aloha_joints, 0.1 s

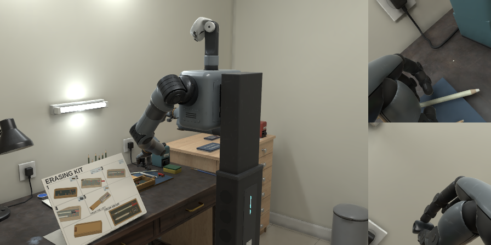R joints 0 32 -23 112 -37 -36 62, 615 -225 304, 71 -8 -70, 71 4 71, 3, tips 17 32 123, 24 58 125, 6 45 63, -14 43 57. L joints 44 7 -77 57 12 -46 77, 582 -103 27, -3 -8 -100, -99 17 2, 7, tips 17 -30 107, 25 -63 109, 6 -44 75, -13 -40 66. Torso joints 755. Base. Camera -901 1301 696, 64 -75 -19, -76 -65 0
[0.770, 0.118, -1.342, 0.999, 0.204, -0.804, 1.345, 0.07, 0.017, -0.030, 0.107, 0.025, -0.063, 0.109, 0.006, -0.044, 0.075, -0.013, -0.040, 0.066, -0.003, 0.561, -0.402, 1.955, -0.642, -0.629, 1.080, 0.03, 0.017, 0.032, 0.123, 0.024, 0.058, 0.125, 0.006, 0.045, 0.063, -0.014, 0.043, 0.057, 0.755, 0.000, 0.000, 0.000]

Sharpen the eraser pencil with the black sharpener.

[0.770, 0.152, -1.341, 1.026, 0.197, -0.825, 1.324, 0.07, 0.017, -0.031, 0.107, 0.026, -0.063, 0.109, 0.006, -0.044, 0.074, -0.013, -0.040, 0.066, -0.003, 0.561, -0.402, 1.955, -0.642, -0.629, 1.080, 0.01, 0.021, 0.047, 0.118, 0.023, 0.042, 0.119, 0.006, 0.045, 0.063, -0.013, 0.043, 0.057, 0.755, 0.000, 0.000, 0.000]
